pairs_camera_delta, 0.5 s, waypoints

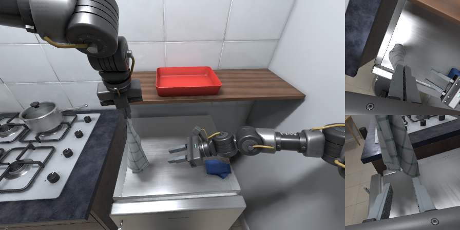R -3 162 596, -92 28 29, 6 -63 78, 36. L -147 -2 487, -5 63 77, 97 -14 18, 2. Base. Head -4 39. Camera 1503, 0 -78 -63

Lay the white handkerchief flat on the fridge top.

R: position x=-78 y=+28 z=+30 rotation rx=-0.8 ry=-28.5 rz=-19.0 | L: position x=-1 y=+0 z=+1 rotation rx=-0.1 ry=+0.0 rz=-0.1 grip=-2 | base forward=+0 left=+0 turn_left=+0.0
